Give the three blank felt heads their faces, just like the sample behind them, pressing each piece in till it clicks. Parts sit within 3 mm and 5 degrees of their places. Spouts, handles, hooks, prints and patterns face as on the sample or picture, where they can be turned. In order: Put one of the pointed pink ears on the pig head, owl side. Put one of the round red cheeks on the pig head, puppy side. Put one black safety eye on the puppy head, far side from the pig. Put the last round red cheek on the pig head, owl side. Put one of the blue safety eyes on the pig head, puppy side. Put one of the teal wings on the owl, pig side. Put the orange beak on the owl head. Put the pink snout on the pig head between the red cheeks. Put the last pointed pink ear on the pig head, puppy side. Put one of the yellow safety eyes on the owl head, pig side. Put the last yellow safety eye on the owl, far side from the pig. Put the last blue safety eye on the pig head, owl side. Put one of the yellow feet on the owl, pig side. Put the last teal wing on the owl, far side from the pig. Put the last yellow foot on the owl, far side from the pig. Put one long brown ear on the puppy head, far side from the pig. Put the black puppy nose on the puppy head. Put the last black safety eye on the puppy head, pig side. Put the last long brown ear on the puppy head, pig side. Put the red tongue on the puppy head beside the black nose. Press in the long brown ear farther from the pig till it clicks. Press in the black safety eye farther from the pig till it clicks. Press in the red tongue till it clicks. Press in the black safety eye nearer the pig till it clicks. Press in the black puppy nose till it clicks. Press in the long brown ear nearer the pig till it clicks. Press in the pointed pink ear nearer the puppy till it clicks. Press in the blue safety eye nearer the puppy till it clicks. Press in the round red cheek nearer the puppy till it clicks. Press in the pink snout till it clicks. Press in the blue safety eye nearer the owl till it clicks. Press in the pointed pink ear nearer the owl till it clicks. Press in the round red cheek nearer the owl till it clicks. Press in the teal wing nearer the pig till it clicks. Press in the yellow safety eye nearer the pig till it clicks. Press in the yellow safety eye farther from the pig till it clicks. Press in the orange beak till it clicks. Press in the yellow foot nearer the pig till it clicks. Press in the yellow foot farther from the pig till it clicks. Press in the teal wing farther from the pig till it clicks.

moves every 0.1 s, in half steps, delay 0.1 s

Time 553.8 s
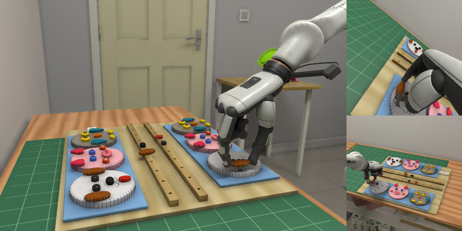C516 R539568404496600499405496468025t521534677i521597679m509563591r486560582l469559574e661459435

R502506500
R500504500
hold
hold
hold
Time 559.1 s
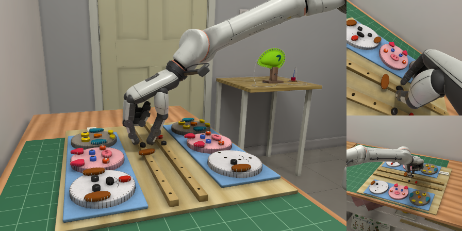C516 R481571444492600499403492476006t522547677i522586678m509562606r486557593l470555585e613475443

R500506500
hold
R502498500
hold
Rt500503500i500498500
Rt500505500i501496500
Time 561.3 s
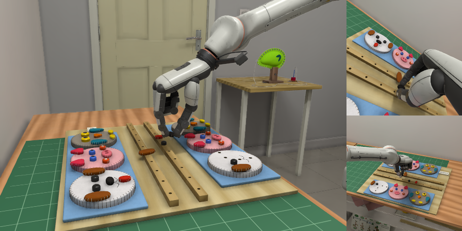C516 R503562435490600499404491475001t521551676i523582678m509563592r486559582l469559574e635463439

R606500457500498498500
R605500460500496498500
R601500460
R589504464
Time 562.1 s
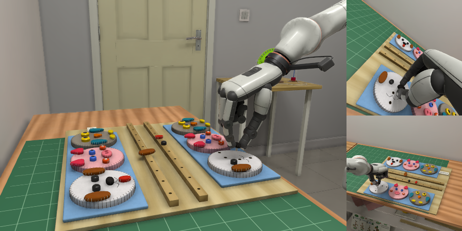C516 R542564419490600499404490473001t521551676i523582678m509563592r486560582l469559574e671459436

hold
hold
hold
hold
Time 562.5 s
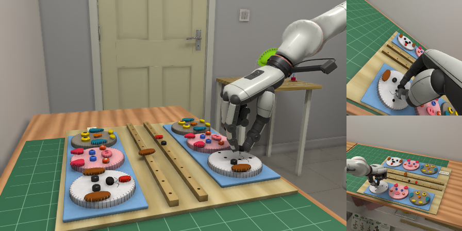C516 R542565419491600499404491472001t521551676i523583678m509563592r486560582l469559574e671459436

hold
hold
R500500500
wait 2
Rt502507499r500501499
hold
R500506500
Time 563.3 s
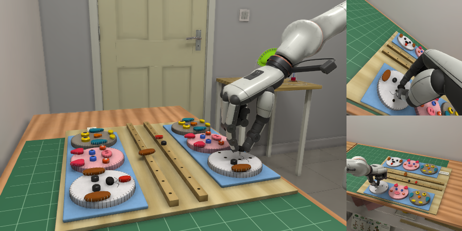C516 R542565419491600499404491472001t522551676i523583678m509563592r486560582l469559574e670459436

R502514500
R502516500500502500500
R500512502
R500508502
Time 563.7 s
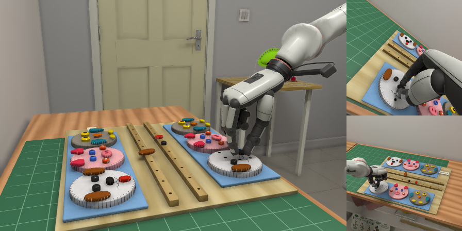C516 R542568419491600499404492473001t522551677i523583678m509563592r486560581l469559574e669459436

R500506500
R500504500
hold
hold
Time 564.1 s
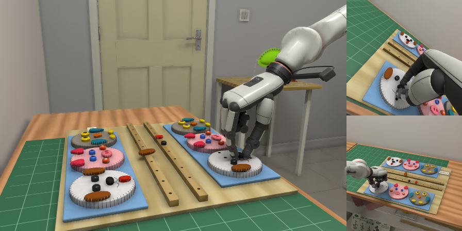C516 R542569419491600499404492473001t522551677i523583678m509563592r486560581l469559574e668459436

Rt500503499i500497499
Rt500499500i500499500
Ri500501500
Rt500498500i500501500
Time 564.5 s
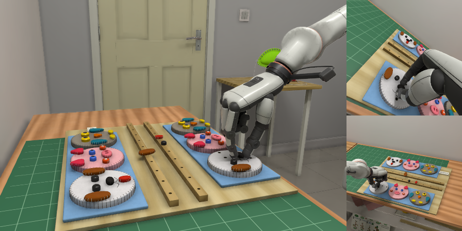C516 R542569419492600499404492473002t522550677i523584678m509563592r486560581l469559574e668459436

Rt500497500i500502499
Rt500496500i500502500
Ri500502500
Rt500496500
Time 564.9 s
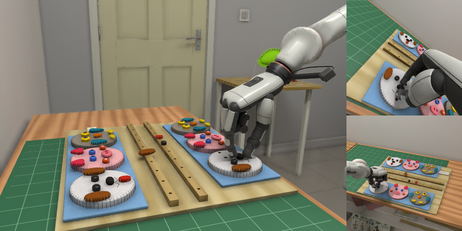C516 R542569419492600499404492473005t522549677i523586678m509563592r486560581l469559574e668459436

Rt500496501i500499500
hold
hold
R502500500
hold
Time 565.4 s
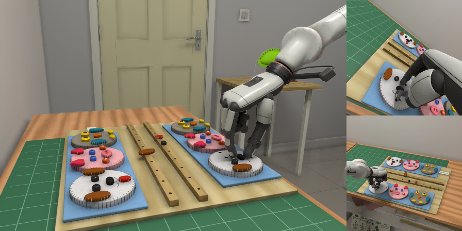C516 R542569419492600499404492473007t522547677i523586678m509563591r486560581l469559574e668459436

R500492502t501498501
R496478503
R476468514t500499500m500500503r501499502l500499502
R447470534500498500500t499501499i499500500r501498506l500498505
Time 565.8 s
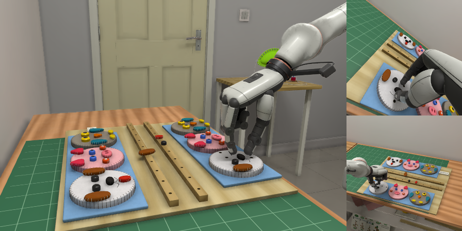C516 R540565420491600499404491473009t523545678i523586678m509563592r486560582l469559574e668459436

R423480548i499501500m500499510r500499506l499499505
R412492556500498500500r499499504l501498507
R412498556500498500500m499501506r499500503
R410498556m499500503r500500503l502498504
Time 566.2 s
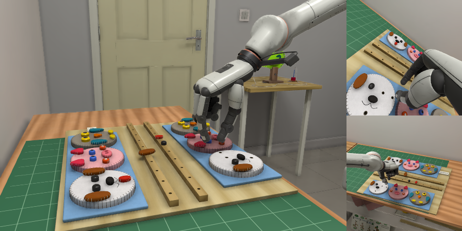C516 R522563432493600499405493471008t522546677i522587678m509562601r486558588l469556582e651460437

R408498557500498502500m499500503r500500503l501500502
R412498556m500500503r500500503l501500502
R419500551m500500503l500500501
R434504542499498504500r500499502
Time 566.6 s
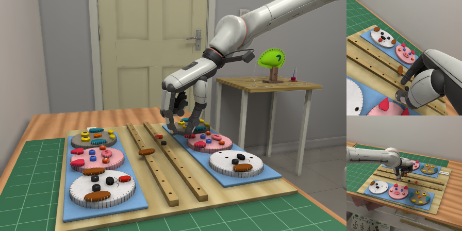C516 R502563444493600498405493470008t522546677i522587678m509562604r486558592l470556584e631465442

R453506531
R472508517r500499502
R489508508
hold
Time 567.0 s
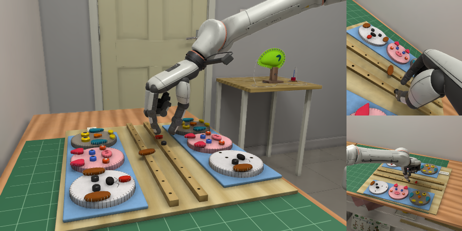C516 R495565448493600498405492469008t522546677i522587678m509562605r486557593l470555584e625468444

hold
hold
hold
hold
hold
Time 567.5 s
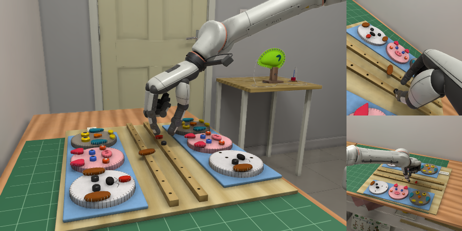C516 R495565448492600498405491469008t522546677i522587678m509562605r486557594l470555584e625468444

R502496500
hold
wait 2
R502510500
R502520500
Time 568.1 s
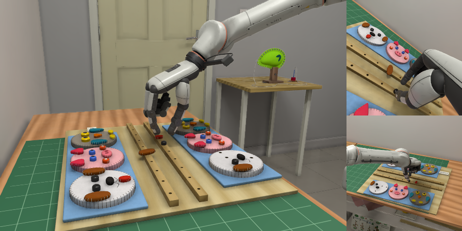C516 R495565448492600498405491469008t522546677i522587678m509562605r486557594l470555584e624468444

R502528500
R502526500
R502522500
R502516500
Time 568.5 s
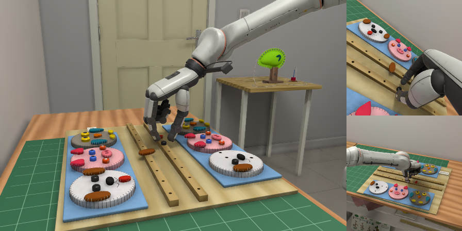C516 R495571448492600498405492469008t522546677i522587678m509562605r486557594l470555584e622469445

hold
hold
R502498500
hold
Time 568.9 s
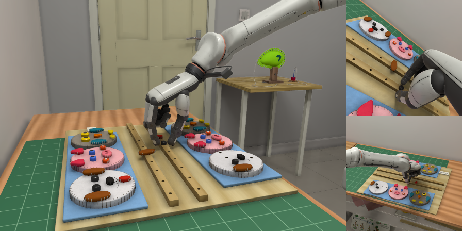C516 R495573448492600498405491469008t522546677i522587678m509562605r486557594l470555584e622469445

Rt500503500i500497500
Rt500506500i501495500
hold
Rt500505500i501495500
Rt500503499i500497499m500500499r500500499
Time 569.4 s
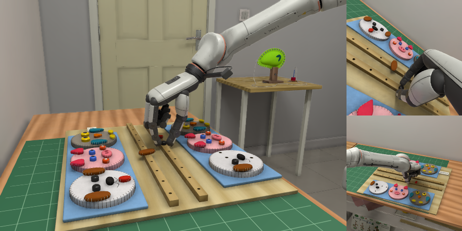C516 R495573448492600498405491469002t522550677i523584679m509562606r486557594l470555584e622469445

Rt500506498i500493498m500500496r500500496l501501497
Rm500499495l501501496
R502492500t500508498i501493498m500500495r500500496
R502482500t501508498m500500495r500500496l501501496
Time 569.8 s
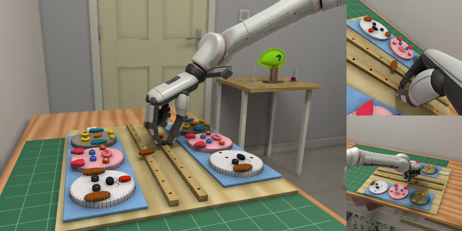C516 R495573448492600498405492469001t521550677i522582678m509562602r486557590l470556581e622469445

R502470500m500500496r500500496
R504462499i501493498m500500496r500501496l500501497
R518458489500494500500m500500496r500501496l500501497
R538464475502486500500
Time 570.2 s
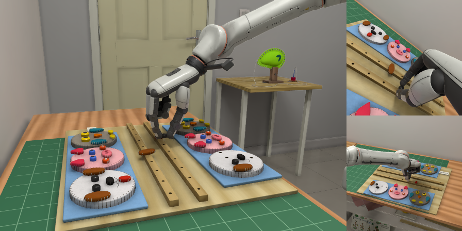C516 R496565447492600498406491468001t521550677i523582678m509563596r486558585l470558577e626468444

R562476459500476500500m500500496r499501497l500501497
R578490448500468498500
R588496444500466498500
R589498442500464498500m500501498r500502499
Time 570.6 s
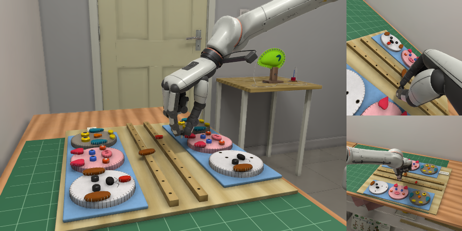C516 R512562437492600497415491448001t521550677i523582678m509563592r486559582l469559574e637463441

R589500440498464498500
R585502443497466496500
R567504456497470496500
R549506467497476496500
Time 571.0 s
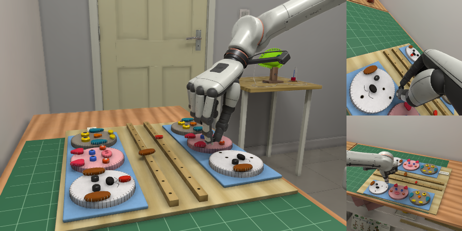C516 R530562425492600495430491429002t521550677i523582678m509564591r486560582l469559574e647460439

R531510478499486496500
R518514489
R509510494
hold
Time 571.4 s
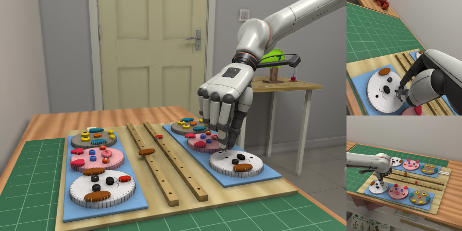C516 R534565422494600495435492425002t522550677i523582678m509564591r486560582l469559574e648460438

hold
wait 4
R500500500
hold
hold
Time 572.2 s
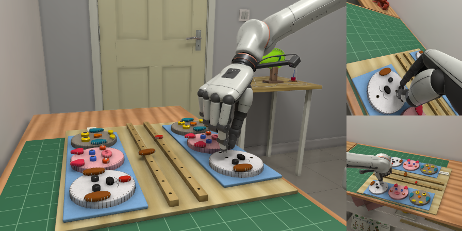C516 R534565422494600494435492425002t521550677i523582678m509564591r486560582l469559574e647460438

hold
R502506502
R504514501
R504514501
R502510500
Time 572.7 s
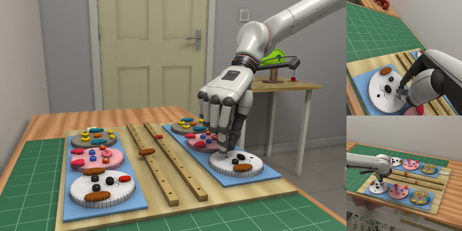C516 R535567422495600494435492425002t521550677i523582678m509564591r486560582l469559574e647460439

R500508500
R500506500
hold
R502500500
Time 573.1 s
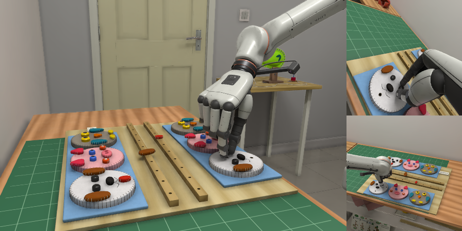C516 R534569422495600494435492425002t522550677i523582678m509564591r486560582l469559574e646460439

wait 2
Rt501504499i501497499
Rt500499500i500499500
Ri500501500
Rt500498500i499501500
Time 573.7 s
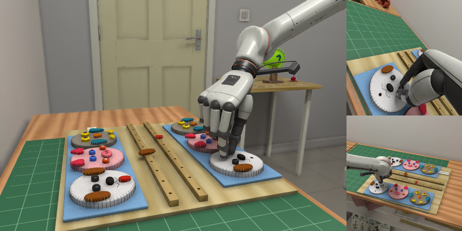C516 R535569422494600494435492425003t521549677i523584679m509564591r486560582l469559574e646460439

Rt500497500i500502500
Rt500496500i499503500
Rt500496500i500503499
Rt500496500
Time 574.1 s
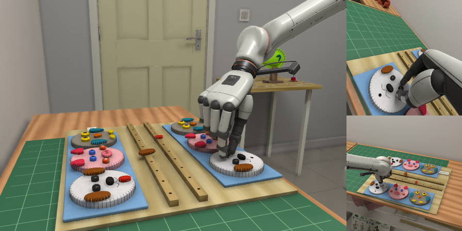C516 R535569422494600494435492425007t521547677i522586678m509564591r486560582l469559574e646460439

Ri500501500
Rt500497501
Rt500497501
hold
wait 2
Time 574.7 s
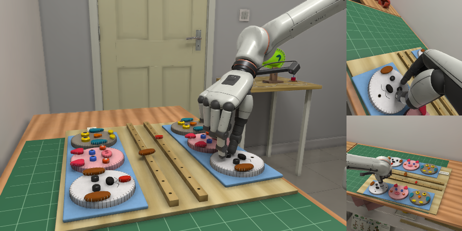C516 R535569422495600494435492425009t521545677i522588678m509564591r486560582l469559574e646460439

R498486502t500495501i499502500m500500503r501499502l500499502
R492472503t500489500i499508500r501497505l499499502
R463466506500506500500t500487500i499513500m500496507r501496505l501496505
R431472512500512500500t500490499i500512499m500497507r500497505l502497505
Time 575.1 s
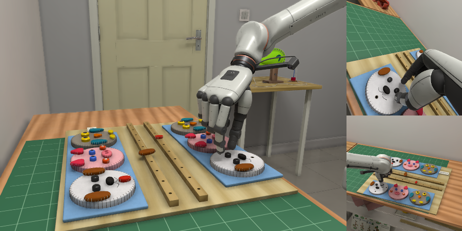C516 R531564422494600495433492426022t521535677i522595678m509563595r487557586l469557577e645461439

R412484517502516500500i500508500m500500505r499499503l502498505
R404494519502516500500m500500504r499500503
R400500519502518500500m500501506r499500503l500500503
R402500519502518500500m500500503r500500503
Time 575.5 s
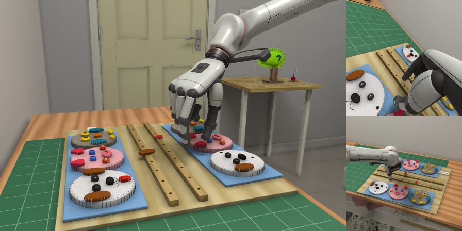C516 R510562426496600496425495434030t521530676i522603678m509561602r486556590l470555582e630465441

R404498519502518502500m500501503l500500502
R406498518502516502500m499501502r500501502l500501502
R422500516502514502500r500501502
R437504513502514502500
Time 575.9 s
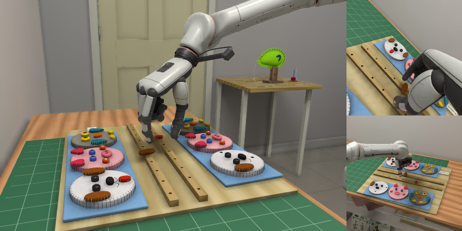C516 R490563430498600498417497444031t521530676i522603678m509562605r486557593l470555584e615473442

R461508507
R480510503
hold
hold
